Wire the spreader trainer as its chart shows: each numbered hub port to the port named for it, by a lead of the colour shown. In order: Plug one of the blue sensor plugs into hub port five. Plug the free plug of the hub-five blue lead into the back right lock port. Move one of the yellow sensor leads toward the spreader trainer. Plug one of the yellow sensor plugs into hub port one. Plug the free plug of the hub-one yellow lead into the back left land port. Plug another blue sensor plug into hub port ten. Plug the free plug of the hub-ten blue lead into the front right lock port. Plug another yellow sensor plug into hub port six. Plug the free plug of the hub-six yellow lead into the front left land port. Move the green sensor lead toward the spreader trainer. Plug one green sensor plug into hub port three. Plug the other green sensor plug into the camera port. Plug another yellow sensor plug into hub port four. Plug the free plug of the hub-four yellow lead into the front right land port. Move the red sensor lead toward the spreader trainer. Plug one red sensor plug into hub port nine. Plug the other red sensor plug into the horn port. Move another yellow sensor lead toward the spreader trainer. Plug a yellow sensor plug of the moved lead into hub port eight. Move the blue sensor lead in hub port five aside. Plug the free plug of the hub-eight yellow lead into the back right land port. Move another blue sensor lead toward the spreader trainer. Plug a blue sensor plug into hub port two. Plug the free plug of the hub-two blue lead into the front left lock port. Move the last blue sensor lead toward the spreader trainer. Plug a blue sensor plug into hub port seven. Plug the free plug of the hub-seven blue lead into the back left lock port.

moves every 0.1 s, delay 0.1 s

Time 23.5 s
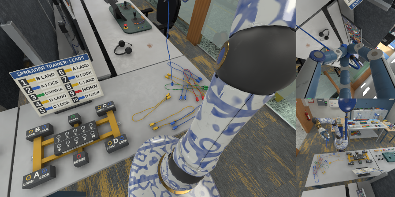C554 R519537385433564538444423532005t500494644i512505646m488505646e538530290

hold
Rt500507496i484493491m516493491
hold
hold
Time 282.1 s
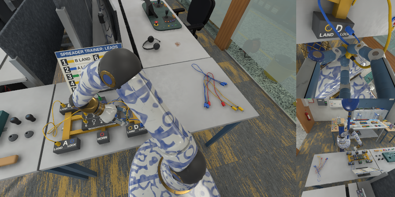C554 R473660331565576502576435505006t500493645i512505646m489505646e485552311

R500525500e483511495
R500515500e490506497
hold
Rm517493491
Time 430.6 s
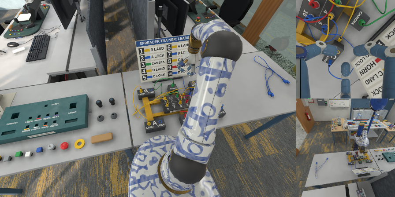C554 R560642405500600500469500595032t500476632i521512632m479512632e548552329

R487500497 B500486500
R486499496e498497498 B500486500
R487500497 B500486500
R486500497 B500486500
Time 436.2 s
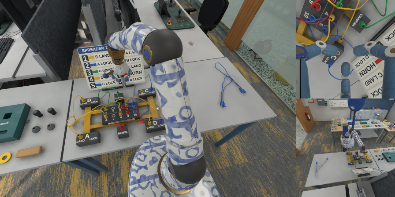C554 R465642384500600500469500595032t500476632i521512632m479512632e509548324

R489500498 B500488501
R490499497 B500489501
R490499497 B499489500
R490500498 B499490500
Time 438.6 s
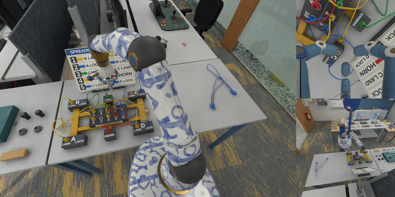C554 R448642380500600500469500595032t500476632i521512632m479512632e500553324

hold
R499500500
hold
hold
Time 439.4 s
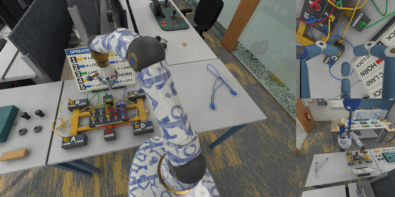C554 R448643380500600500472500596031t500477632i520511632m480512632e500553324

R500515501500515500500t500502499i497499499m502498499
R500517501500517500500t500507497i491495495m509494495
R500518501500518500500t500499501i501500501m499500501
R501518501500518500500t500504499i494497498m506497498
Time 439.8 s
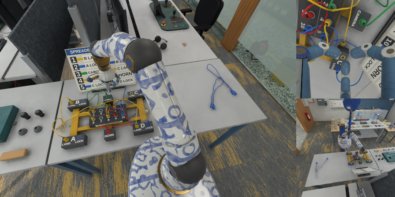C554 R448650381500600500494500600017t500482630i513508629m486508629e498555325

R500518501500518500500t500498503i504502504m496503504
R500518501500518500500t500499501
R500518501501518500500
R500519501500518499500
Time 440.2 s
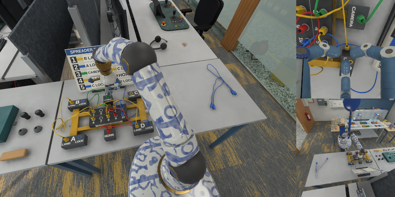C554 R448658381500600500522501598022t500480632i516509632m484510632e495558326

R500518501500518500500
R500518502500518500500
R501517501501517500500
R500516501501515500500
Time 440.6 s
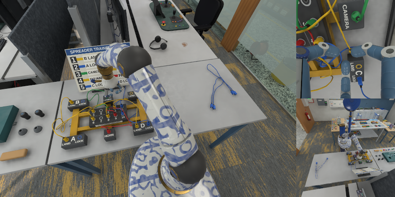C554 R448666382500600499547500588024t500480632i517510633m483510633e491561327

R500514501500513500500
R500510501500510500500
R500506500500506500500
R500503499500503500500
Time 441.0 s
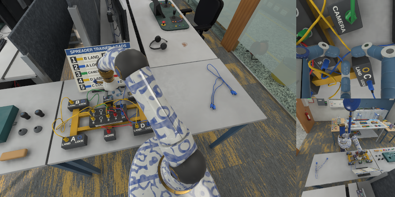C554 R448672382500600500562500578024t500480632i517510633m483510633e489564328

hold
hold
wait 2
R501504499500504500500
R503508497500508500500
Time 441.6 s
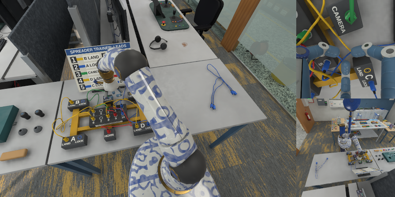C554 R448672382500600500563500577024t500480632i517510633m483510633e488565328

R503511496500510500500
R503511496501509500500
R503512497500507500500
R501511498500504500500
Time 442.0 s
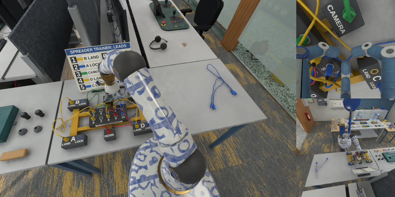C554 R449676381500600500573500569024t500480632i517510633m483510633e487565328

R500510499
R500510499
R500510500
R500509500
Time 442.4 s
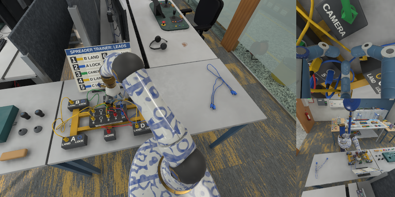C554 R449681380500600500575500566024t500480632i517510633m483510633e486568328

R500509500
R501509500
hold
R500502500
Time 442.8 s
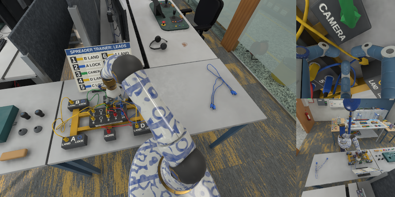C554 R449685380500600500575500566024t500480632i517510633m483510633e485570330

hold
Rm500499500
Rm500499499
Rt500504501i497498500m503498500
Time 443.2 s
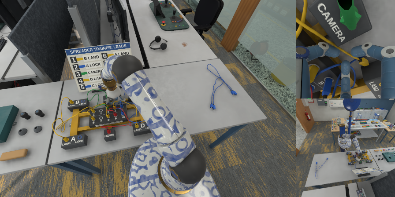C554 R449686380500600500575500566024t500480632i517510633m483510633e485570330

Rt500505501i495497500m504498500
Rt500505500m504498500
Rt500505500i495497500m504498500
Rt500504500i495497500m504498500
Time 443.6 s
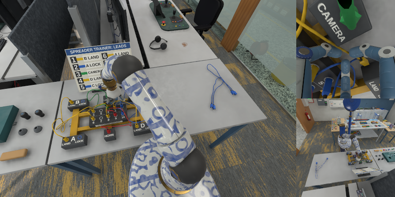C554 R449686380500600500575500566015t500484633i513507633m486508633e485570330

Rt500504500i495497500m504498500
Rt500505500i495497500m504497500
Rt500505499i495497499m504497500
Rt500506499i494497499m504497500
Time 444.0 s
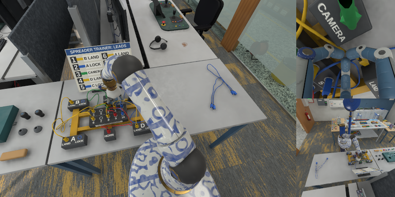C554 R449686380500600500575500566005t500489633i508505634m490506633e485570330

Rt500506499i494496499m505498500
Rt500506499i494496498m505498500
Rt500501498i498498497m505497499
Ri498498497m506496499
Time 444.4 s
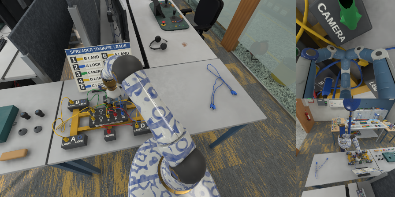C554 R449686380500600500575500566000t500492635i506504636m493504634e485570330

Rt500506496i494495495m505497496
Rt500509495i489493492m508496493
Rt500512493i485491488m511494489
Rt500512492i485490487m512493488
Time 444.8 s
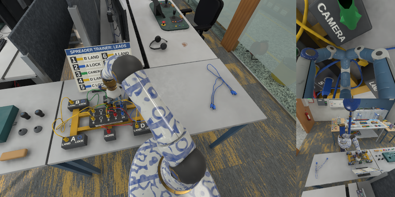C554 R449686380500600500575500566000t500492634i506504635m495503635e485570330

hold
R500498500
R500493500
R500488500
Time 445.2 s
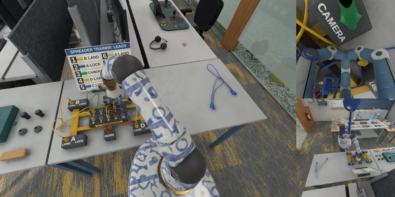C554 R449685380500600500575500566000t500493634i506505635m495503634e485570330

R500486500
R500485500
R500482500
R500480500
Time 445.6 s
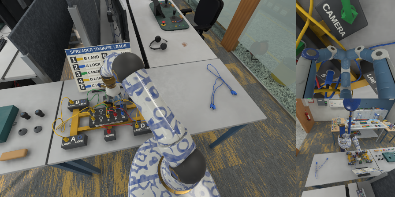C554 R449680380500600500575500566000t500493634i506505635m495503634e486567328

R501480500
R501482500
R500489500
hold
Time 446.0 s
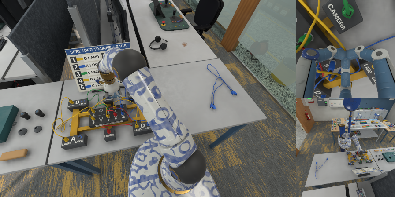C554 R449672380500600500575500566000t500493634i506505635m495503634e488563326

hold
hold
R501487499
R502473499
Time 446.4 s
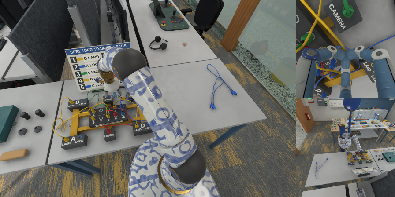C554 R449671380500600500575500566000t500493634i506505635m495503634e488562325

R503463498
R503460498
R502460498
R502459498
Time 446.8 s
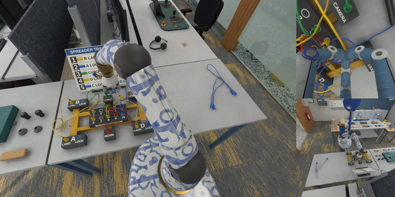C554 R450657379500600500575500566000t500493634i506505635m495503634e491555321

R504458498
R507459498
R515461498500501500500
R525464499500502500500
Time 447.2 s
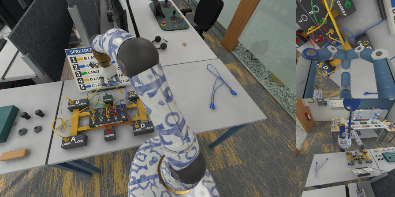C554 R452639378500600501575500566000t500493634i506505635m495503634e496548316

R537474500499503499500
R546486501499504499500
R551497501499505500500
R553503501500505500500
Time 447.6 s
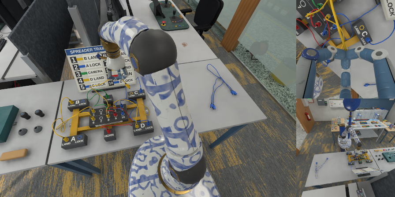C554 R467628378500600500578500563000t500493634i506505635m495503634e505541310

R554506502500505499500
R554506502499505499500
R554506502499505499500
R554507503500505499500
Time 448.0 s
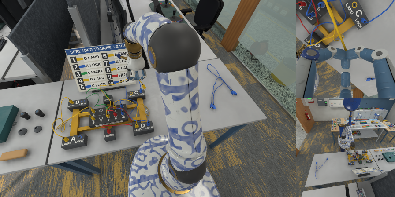C554 R490630379500600500583500556000t500493634i506505635m495503634e514537307

R553509502500505500500
R551510502500505500500
R546515501500504499500
R541521501500504499500
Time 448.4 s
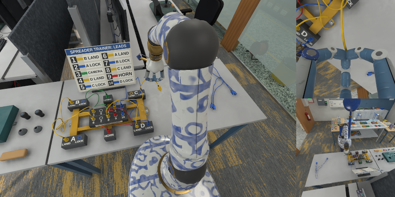C554 R512634379499600500587501550000t500493634i506505635m495503634e520535307

R532526501
R525530501500502500500
R517533501
R511533501501501499500
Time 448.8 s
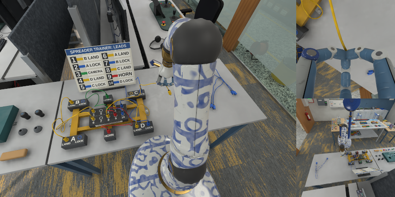C554 R527645380500600499589501546000t500493634i506505635m495503634e524538312

R505532500501501499500
R502531499
R500531500e503511517
R500531500e503512517
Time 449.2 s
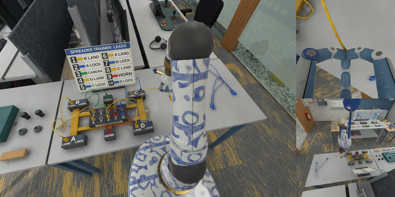C554 R530659380500600500589500545000t500493634i506505635m495503634e523542320

R500531500
R500530499
R500528499
R500526500
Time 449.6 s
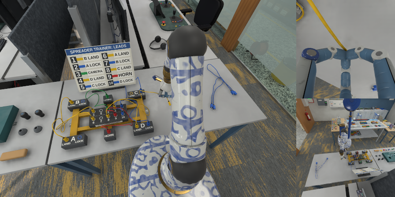C554 R530672380500600500589500545000t500493634i506505635m495503634e524548327

R500522500
R500520500
R500518500
R500516500
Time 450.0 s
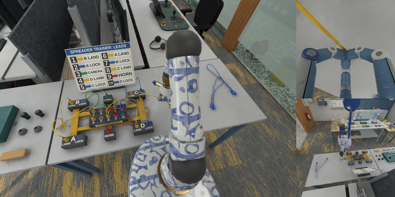C554 R530683380500600500589500546000t500493634i506505635m495503634e524554333

R500510500
hold
hold
hold
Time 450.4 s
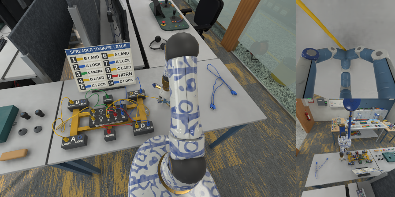C554 R530687380500600500589500546000t500493634i506505635m495503634e524557336

hold
Rt500510493i488491490m511493490
Rt500501502i494495498m504497499
Rt500478513i518509513m481511513
Rt500444517i548526516m456525517
Rt500434509i561535509m441534510
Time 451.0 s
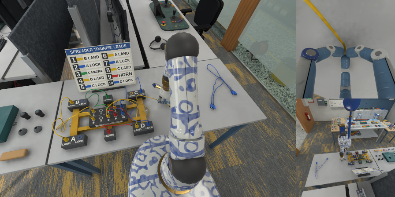C554 R530687380500600500589500546018t500481643i513508643m486508643e524557336

Rt500456501m457525501
Rt500475495i526515494m472516494
Rt500489497i510506496m487508496
hold
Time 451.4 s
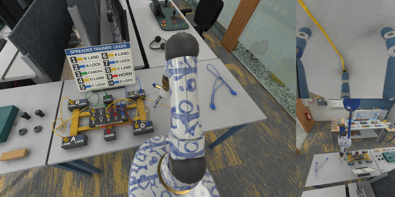C554 R530687380500600500589500546140t500422648i568540648m433538648e524557336

hold
hold
hold
R500486500t500505500i496498500m504497500
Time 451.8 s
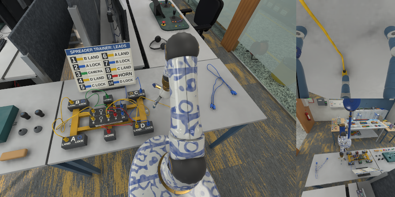C554 R530687380500600500589500546142t500418647i571541647m429541647e524557336

R500470500t500511500i491495500m509495500
R500457499t500511500i490494500m510495500
R500453499499498500500t500509499i491494499m509495499
R501462499498492498500t500506499i491494499m508495499
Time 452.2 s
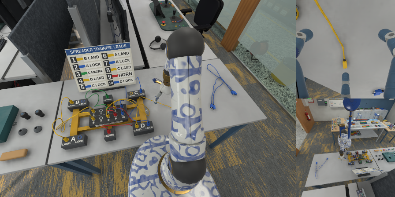C554 R530673380500600501589499546126t500429647i561535647m438536647e524550329

R502475499496486495500t500505500i490494500m509495500
R502486499495483494500t500505500i489494500m510494500
R502492499495482495500t500507500i489494500m510494500
R502495498495482495500t500508500i489494500m510494500
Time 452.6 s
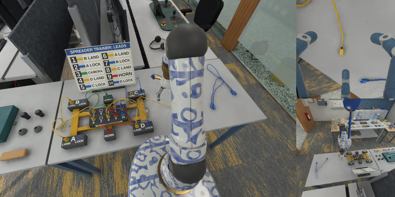C554 R531664379507600496577497563103t500437647i549528647m450529647e523545323

R502497498495482495500t500508500i489494500m510494500
R501498498495483495500t500508500i489494500m510494500
R502498498494483496500t500509500i490494500m510494500
R502499498494483496500t500509500i490494500m511494500
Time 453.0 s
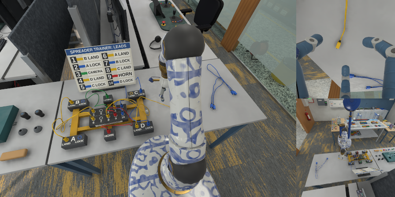C554 R532662378515598492558498582077t500447647i536521647m462522647e521545323

R503500498493483496500t500510500i490494500m511494500
R502500498493483496500t500512500i490494500m511494500
R502500499493483497500t500512500i490494500m511494500
R502501498492483497500t500512500i494497500m510494500
